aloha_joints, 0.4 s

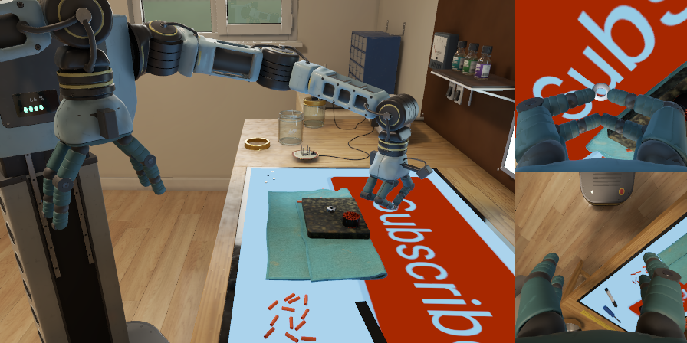R joints 94 28 -80 108 97 -100 -9, 403 -48 219, 0 0 -100, 0 100 0, 112, tips 19 -66 131, 19 66 131, -19 66 131, -19 -66 131. L joints 63 66 -72 63 -97 78 -99, 494 527 23, 0 1 -100, -8 -100 -1, 12, tips 19 14 108, 19 -14 109, -19 -6 108, -19 6 108. Torso joints 673. Camera 877 -216 449, -68 62 -39, 68 73 -1
[1.097, 1.150, -1.256, 1.100, -1.696, 1.370, -1.719, 0.11, 0.019, 0.014, 0.108, 0.019, -0.014, 0.109, -0.019, -0.006, 0.108, -0.019, 0.006, 0.108, 1.640, 0.488, -1.397, 1.882, 1.693, -1.748, -0.161, 1.00, 0.019, -0.066, 0.131, 0.019, 0.066, 0.131, -0.019, 0.066, 0.131, -0.019, -0.066, 0.131, 0.673]

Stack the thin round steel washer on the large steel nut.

[1.043, 1.428, -1.246, 1.688, -1.676, 1.383, -1.275, 0.00, 0.019, 0.012, 0.107, 0.019, -0.011, 0.107, -0.019, -0.004, 0.107, -0.019, 0.004, 0.107, 1.640, 0.488, -1.397, 1.881, 1.693, -1.748, -0.162, 1.00, 0.019, -0.066, 0.131, 0.019, 0.066, 0.131, -0.019, 0.066, 0.131, -0.019, -0.066, 0.131, 0.673]
